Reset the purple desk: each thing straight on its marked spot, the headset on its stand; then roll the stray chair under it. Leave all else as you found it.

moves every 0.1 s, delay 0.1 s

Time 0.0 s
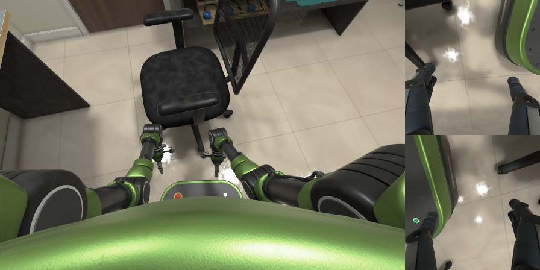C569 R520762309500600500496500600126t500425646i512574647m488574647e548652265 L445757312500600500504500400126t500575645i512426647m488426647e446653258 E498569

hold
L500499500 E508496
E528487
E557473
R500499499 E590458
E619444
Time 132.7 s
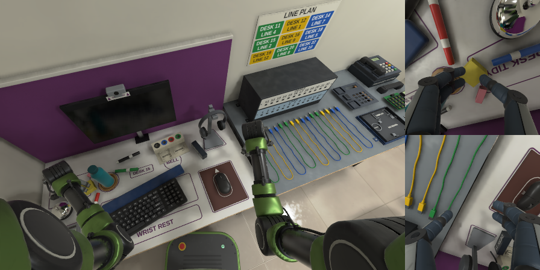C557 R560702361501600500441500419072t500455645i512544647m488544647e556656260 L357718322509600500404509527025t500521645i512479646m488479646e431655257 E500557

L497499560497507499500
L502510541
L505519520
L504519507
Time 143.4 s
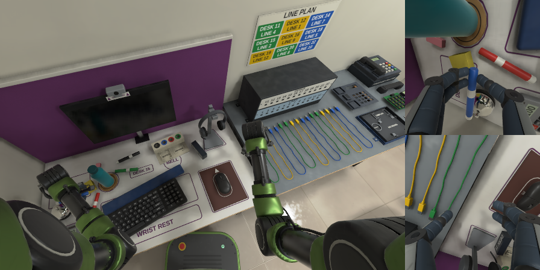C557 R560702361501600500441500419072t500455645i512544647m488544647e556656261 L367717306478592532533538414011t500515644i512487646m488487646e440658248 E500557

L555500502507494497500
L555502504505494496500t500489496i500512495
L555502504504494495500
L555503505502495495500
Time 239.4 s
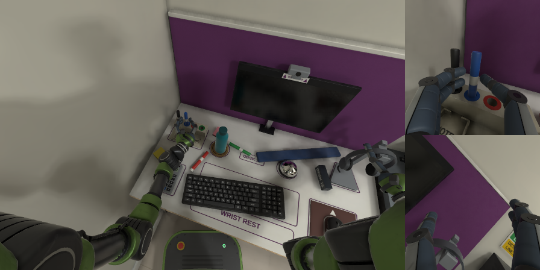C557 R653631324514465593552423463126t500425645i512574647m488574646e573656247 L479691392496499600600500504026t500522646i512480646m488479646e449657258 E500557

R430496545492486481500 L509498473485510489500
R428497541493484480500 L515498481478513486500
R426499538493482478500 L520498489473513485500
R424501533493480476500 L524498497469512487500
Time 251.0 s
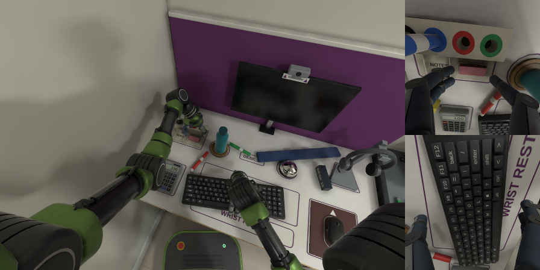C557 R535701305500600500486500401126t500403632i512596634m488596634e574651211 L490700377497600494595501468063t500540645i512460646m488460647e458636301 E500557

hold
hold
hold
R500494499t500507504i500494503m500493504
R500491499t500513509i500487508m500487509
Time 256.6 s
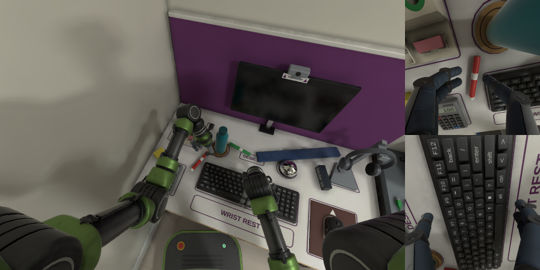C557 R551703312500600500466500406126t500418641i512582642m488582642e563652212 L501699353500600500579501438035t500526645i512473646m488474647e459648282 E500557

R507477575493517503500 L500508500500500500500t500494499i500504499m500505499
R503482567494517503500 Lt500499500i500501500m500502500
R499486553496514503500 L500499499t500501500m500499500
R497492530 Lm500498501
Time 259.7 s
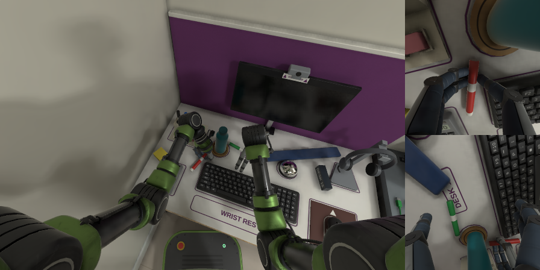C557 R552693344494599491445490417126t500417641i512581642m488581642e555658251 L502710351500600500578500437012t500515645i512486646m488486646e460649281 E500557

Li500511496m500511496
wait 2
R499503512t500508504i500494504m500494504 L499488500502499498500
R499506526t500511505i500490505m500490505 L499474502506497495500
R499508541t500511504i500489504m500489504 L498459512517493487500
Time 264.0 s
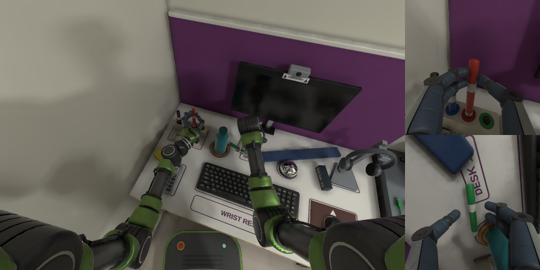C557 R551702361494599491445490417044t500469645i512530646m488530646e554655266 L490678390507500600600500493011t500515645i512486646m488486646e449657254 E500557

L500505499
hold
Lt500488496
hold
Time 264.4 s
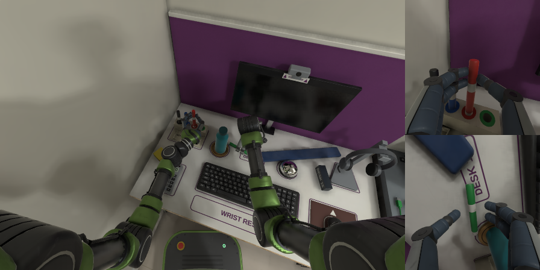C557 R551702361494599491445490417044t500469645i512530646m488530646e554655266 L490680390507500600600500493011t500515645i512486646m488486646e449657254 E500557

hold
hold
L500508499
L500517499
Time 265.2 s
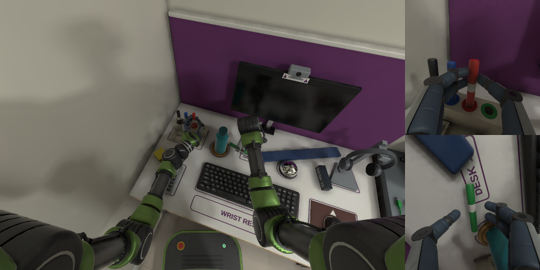C557 R551702361494599491445490417044t500469645i512530646m488530646e554655266 L490687390507500600600500493012t500515645i512486646m488486646e450657257 E500557

hold
hold
hold
hold
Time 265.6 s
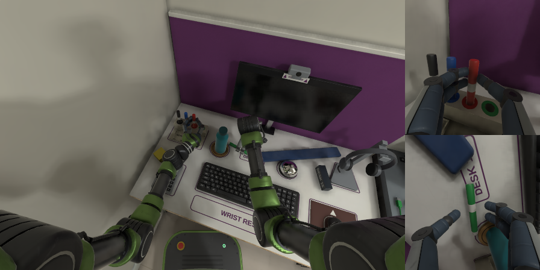C557 R551702361494599491445490417044t500469645i512530646m488530646e554655266 L490688390507500600600500493012t500515645i512486646m488486646e450657257 E500557

R500508498t500505500i500495500m500495500 Lt500493498i500506498m500506498
R500517498 L499499498t500499500i500501500m500501500
R499522497t500505500 Lt500501500i500498500m500498500
R499519498t500505500i500495500m500495500 L499499495t500503500i500497500m500497500
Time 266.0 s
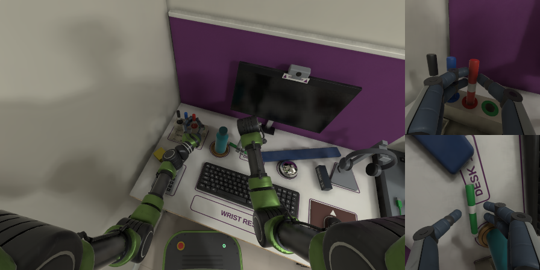C557 R551704361494599491445490417037t500473645i512527646m488527646e554655266 L490688390507500600600500493013t500516645i512486646m488486646e450657257 E500557

R499511498t500505500 L499499485t500504500i500496500m500496500
R500505498t500505500i500496500m500496500 L499499474t500505500i500496500m500496500
Rt500504500i500496500m500496500 L499499476
Rt500504500i500496500m500496500 Li500498500m500498500
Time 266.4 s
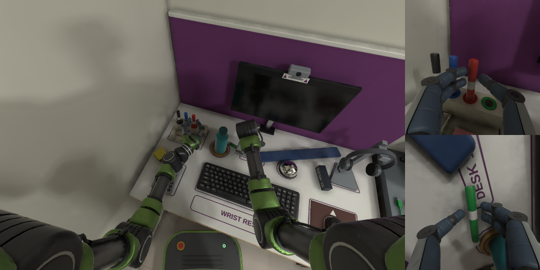C557 R551709361495600492445490417027t500478645i512522646m488522646e554655265 L490688386507500600600500493021t500520646i512482646m488482646e449657253 E500557

Rt500504500i500496500m500496500 Lm500498500
Ri500496500m500496500 Li500499500
Rt500503500i500496500m500496500
Rt500503501i500496500m500496500
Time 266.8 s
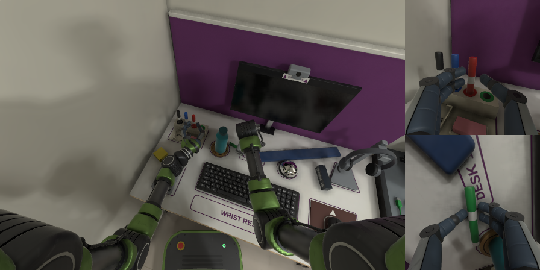C557 R551709361495600492445490417017t500483645i512517646m488517646e554655265 L490688383507500600600500493025t500522646i512480647m488479646e448658250 E500557

Rt500503501i500496500m500496500
Rt500499500i500499500m500499500
Rt500504498i500496499m500496499
Rt500510496i500492497m500492497
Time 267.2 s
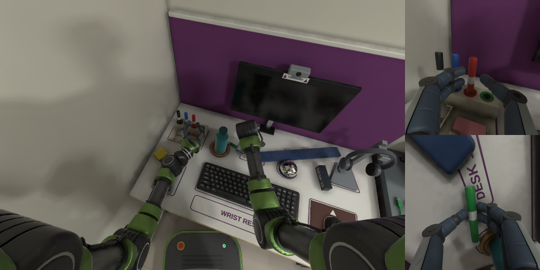C557 R551709361495600492445490417014t500484646i512515647m488515647e554655265 L490688383507500600600500493026t500522646i512479647m488479646e448658250 E500557

Rt500514494i500489495m500489495
hold
Ri500489496m500489496
R500498499500500501500 L498498498t500504500i500496500m500496500
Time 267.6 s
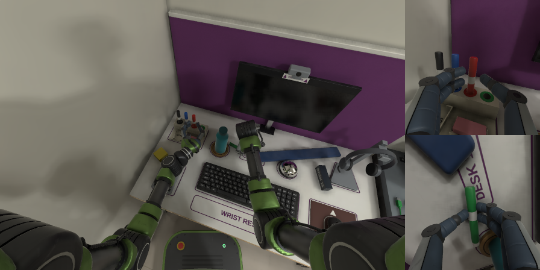C557 R551709361495600492445490417011t500486644i512514646m488514646e554655265 L490688383507500600600500493026t500522646i512479647m488479646e448658250 E500557

R500483499501502506500 L489492495500499500500t500513500i500487500m500488500
R499465500503506513500 L477484490500497500500t500520500i500480500m500480500
R495442501504512525500 L462473483500492500500t500523500i500476500m500476500
R490428501504518536500 L452466477500488500500
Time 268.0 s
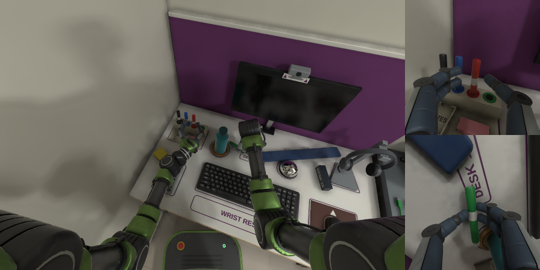C557 R551703361485599494442486419011t500486644i512514646m488514646e555655264 L485685381505500600600500495055t500537646i512465647m488465647e447658244 E500557

R484421501502523545500 L446464476501486500500
R480420501499526550500 L444468478501487500500
R476425501495528552500 L450476484501490500500m500499500
R474432501491529553500 L460483489500494500500
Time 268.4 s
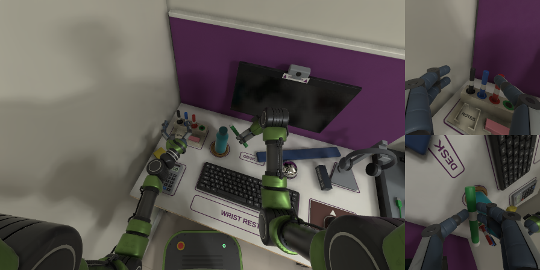C557 R545679362444582505437461433011t500486644i512514646m488514646e559655266 L469674375491500600600500509080t500549646i512452647m488452647e445657233 E500557

R472443500486529553500 L475491494
R471452500483529552500 L488495497
R470462499480528552500 L497498498501499500500
R470469499479528551500
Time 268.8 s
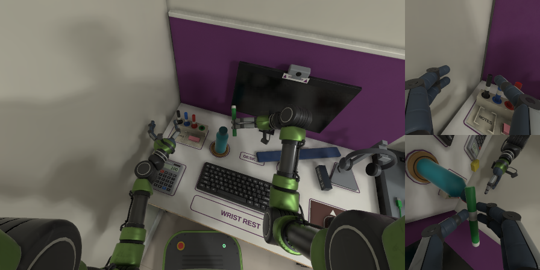C557 R535657362410537524456418462011t500486644i512514646m488514646e561655264 L458670372486500599599500514081t500549646i512451647m488451647e446657228 E500557

R469477499477527551500
R469482500476526550500
R468488501474525550500 L499500499
R468493502472525549500
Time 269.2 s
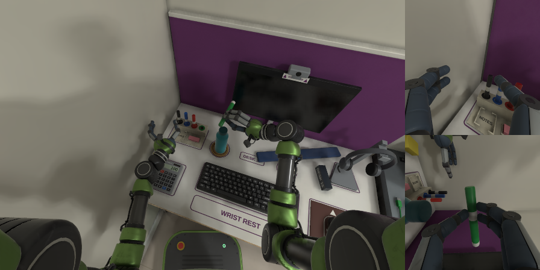C557 R524647363414492550506400494011t500486644i512514646m488514646e558657253 L458670372486500599599500514081t500549646i512451647m488451647e446657228 E500557

R468500505471524549500
R468506507470523549500
R469514512469522548500
R470521517468521548500
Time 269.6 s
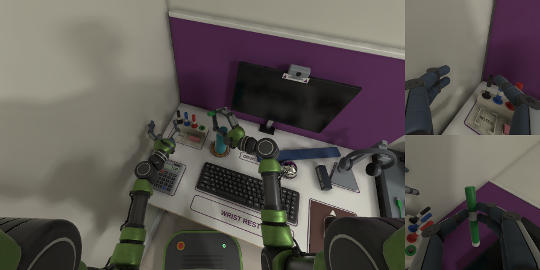C557 R514645366445472578562423516011t500486644i512514646m488514646e557658239 L458670372486500599599500514081t500549646i512451647m488451647e446657229 E500557

R472531524466520547500
R475541531467519545500
R479551535473515536500
R484556536482510524500
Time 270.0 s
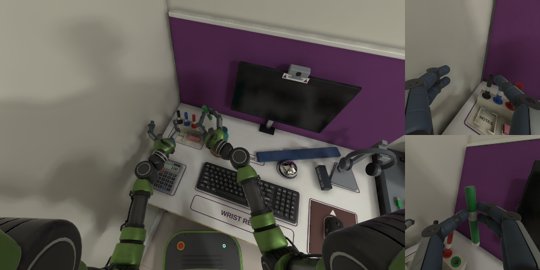C557 R504657376483490598597483515011t500486644i512514646m488514646e557658243 L458670372486500599599500514081t500549646i512451647m488451647e446657229 E500557

R490552530490505512500
R494543521
R498532511t500511496i500488495m500488495
R499523504
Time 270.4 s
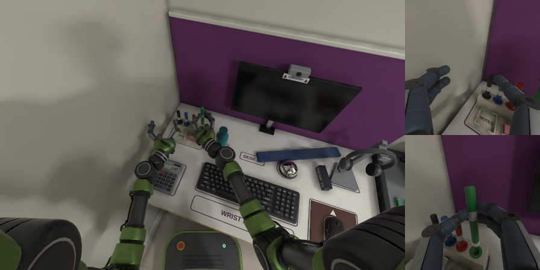C557 R501674385491500600600500509011t500486644i512514646m488514646e554657252 L458670372486500599599500514081t500549646i512451647m488451647e446657228 E500557

R500513501
hold
hold
hold
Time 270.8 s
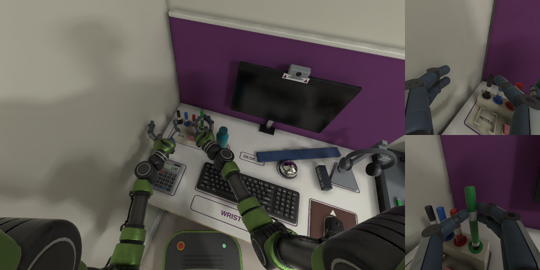C557 R501680387491500600600500509011t500485644i512514646m488514646e552657255 L458670372486500599599500514081t500549646i512451647m488451647e446657228 E500557

hold
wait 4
L501499499
hold
hold
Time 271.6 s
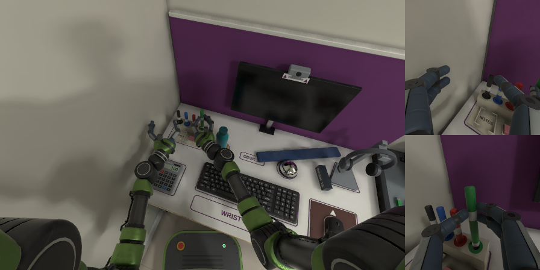C557 R501680387491500600600500509011t500485644i512514646m488514646e552657255 L458670372486500599599500514081t500549646i512451647m488451647e446657228 E500557

hold
R500500498
R500501498
R500504499
R500505499
R500506499
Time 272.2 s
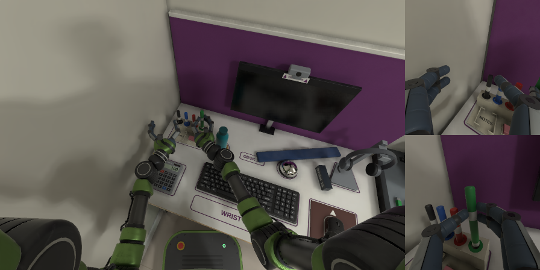C557 R500681387491500600600500509011t500485644i512514646m488514646e552657255 L458670372486500599599500514081t500549646i512451647m488451647e446657229 E500557

R500506499
R500506499
hold
hold
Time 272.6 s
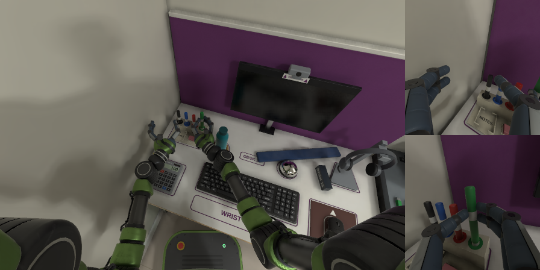C557 R500683387491500600600500509011t500485644i512514646m488514646e552657255 L458670372486500599599500514081t500549646i512451647m488451647e446657228 E500557

hold
R500508500
R500516500
R500521500
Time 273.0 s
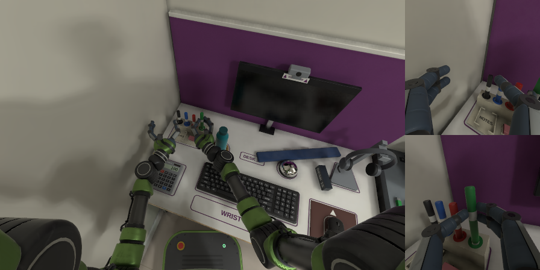C557 R500684387491500600600500509011t500485644i512514646m488514646e552657256 L458670372486500599599500514081t500549646i512451647m488451647e446657229 E500557

R500519499
R500512499
hold
hold
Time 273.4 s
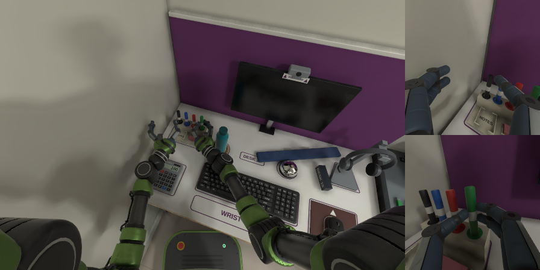C557 R500691387491500600600500509011t500485644i512514646m488514646e551656258 L458670372486500599599500514081t500549646i512451647m488451647e446657228 E500557

hold
R501500499t500509498i500491497m500491497 L500485499
Rt500503499i500497499m500497499 L500470499
R501500498t500499500i500501500m500501500 L500450499
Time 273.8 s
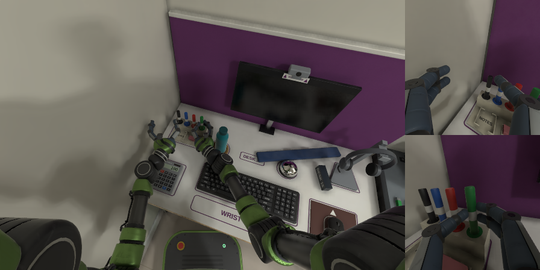C557 R500691387491500600600500509012t500485645i512514646m488514646e551656258 L458668372486500599599500514081t500549646i512451647m488451647e446657228 E500557

R500499495t500498499i500502500m500502500 L500439499
R501499486t500497500i500503500m500503500 L500438499
R499498476t500496500i500504500m500504500 L500447499
R486497470498499502500t500488501i500513500m500513500 L500467499
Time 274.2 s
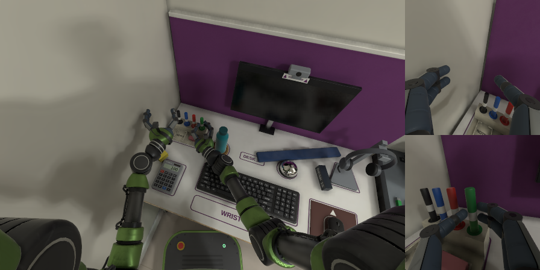C557 R501691383491500600600500509019t500481645i512517646m488517646e552657255 L458647372486500599599500514081t500549646i512451647m488451647e446657228 E500557

R471492471495497504500t500480501i500520500m500520500
R458489477491495506500t500474501i500526500m500526500
R455488483488493507500t500472500i500528500m500527500
R460488488487493507500t500473500i500527500m500527500
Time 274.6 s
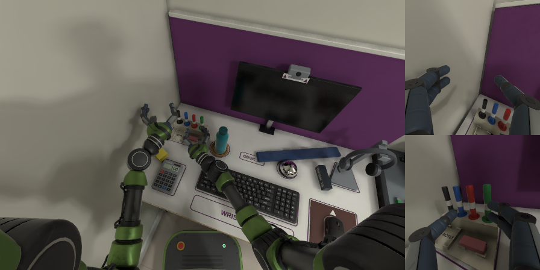C557 R491689375487507599599505513064t500459646i512539647m488539647e553658250 L458643372486500599599500514081t500549646i512451647m488451647e446657229 E500557

R468490489487493507500t500473499i500528499m500528499 L501499499
R478491488487493506500t500477498i500524498m500524498
R484492487487493505500t500486498
R491492485486493504500
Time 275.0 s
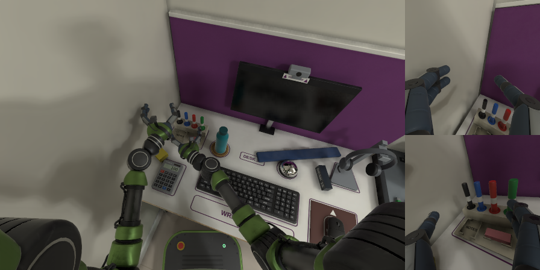C557 R479686371478521595597515519126t500426645i512573646m488572646e553658250 L458643372486500599599500514081t500549646i512451647m488451647e446657229 E500557

R497492482485493503500t500498500
R505493477482492502500m500501500
R512494472479492501500
R522494467476492499500
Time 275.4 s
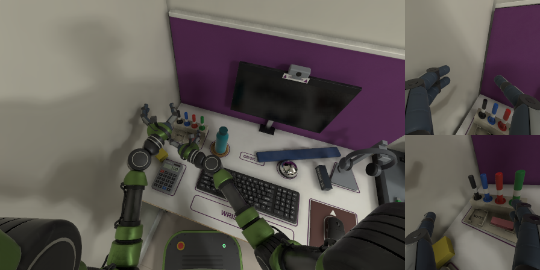C557 R478684365468537587594523524126t500422644i512577645m488576645e555658246 L458643372486500599599500514081t500549646i512451647m488451647e446657229 E500557

R530494464473493498500
R537494462472495497500
R540495463471497496500
R543495465471498494500
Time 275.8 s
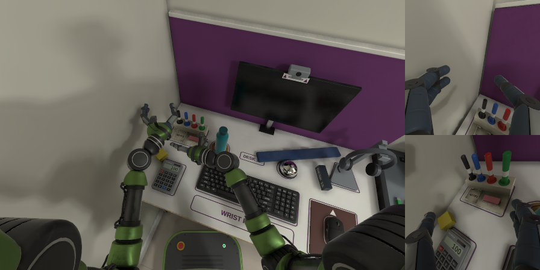C557 R490682350464566566593528523126t500422644i512577645m488576645e559658238 L458643372486500599599500514081t500549646i512451647m488451647e446657229 E500557

R545496468471500493500
R546495471470502493500
R547495474469504492500
R549494479468507491500
